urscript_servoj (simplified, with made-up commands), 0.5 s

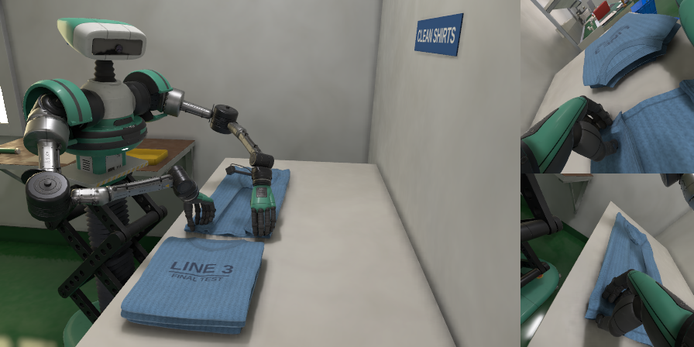R joints 51 44 -67 109 82 -60 -43, 377 -30 18, -1 2 -100, -8 100 2, 28, tips 15 23 124, 21 66 125, 4 66 125, -12 66 122, -28 69 109. L joints 77 26 -89 69 95 -43 -31, 576 12 18, 1 -2 -100, -41 91 -2, 27, tips 14 -25 125, 21 -66 126, 4 -67 125, -13 -67 122, -28 -70 109. Torso joints 262. Base. Camera 1028 -1014 589, -37 87 -32, 92 40 0
right: servoj([0.8888, 0.7633, -1.1692, 1.9019, 1.4323, -1.0548, -0.7445])
right: rq_move(181)
right: set_thumb([0.015, 0.023, 0.124])
right: set_index([0.021, 0.066, 0.125])
right: set_middle([0.004, 0.066, 0.125])
right: set_ring([-0.012, 0.066, 0.122])
right: set_little([-0.028, 0.069, 0.109])
left: servoj([1.3398, 0.4502, -1.5516, 1.2096, 1.6632, -0.7426, -0.5400])
left: rq_move(184)
left: set_thumb([0.014, -0.025, 0.125])
left: set_index([0.021, -0.066, 0.126])
left: set_middle([0.004, -0.067, 0.125])
left: set_ring([-0.013, -0.067, 0.122])
left: set_little([-0.028, -0.070, 0.109])
set_torso([0.262])
set_base([0.000, 0.000, 0.0000])

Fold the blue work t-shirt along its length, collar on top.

right: servoj([0.8887, 0.7441, -1.1764, 1.8913, 1.4183, -1.0527, -0.7346])
right: rq_move(219)
right: set_thumb([0.015, 0.031, 0.124])
right: set_index([0.021, 0.057, 0.126])
right: set_middle([0.004, 0.059, 0.125])
right: set_ring([-0.012, 0.057, 0.122])
right: set_little([-0.027, 0.058, 0.109])
left: servoj([1.3304, 0.4701, -1.5495, 1.2236, 1.6649, -0.7412, -0.5485])
left: rq_move(236)
left: set_thumb([0.015, -0.035, 0.124])
left: set_index([0.021, -0.055, 0.125])
left: set_middle([0.004, -0.058, 0.125])
left: set_ring([-0.013, -0.055, 0.122])
left: set_little([-0.028, -0.059, 0.109])
